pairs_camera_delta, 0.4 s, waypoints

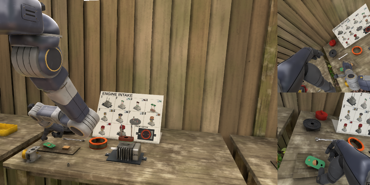R -466 244 1159, -34 86 38, 57 -13 81, 29, tips 16 17 107, 16 77 107, 6 43 75, -10 40 66, -21 39 60. L -451 -186 969, -3 98 18, -18 17 -97, 96, tips 15 12 123, 21 -106 124, 4 -106 125, -13 -107 122, -28 -104 102. Base. Camera 533, 3 -98 -18

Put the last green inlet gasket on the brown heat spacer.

R: position x=+0 y=+48 z=+11 rotation rx=+0.0 ry=-0.1 rz=+0.0 grip=+1 thumb thumb_x=+0 thumb_y=+0 thumb_z=+0 index index_x=+0 index_y=+0 index_z=+0 middle middle_x=+0 middle_y=+0 middle_z=+0 ring ring_x=+0 ring_y=+0 ring_z=+0 little little_x=+0 little_y=-1 little_z=+0 | L: position x=+0 y=+0 z=+0 | base forward=+0 left=+0 turn_left=+0.0
